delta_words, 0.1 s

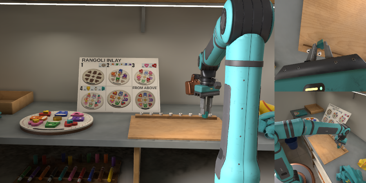R 314 346 1345, 0 100 0, -87 0 -50, 23. Camera 404, 0 19 98, 100 -2 0

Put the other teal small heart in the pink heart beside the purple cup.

R left 60 up 21 away 3 cw 4 close 2
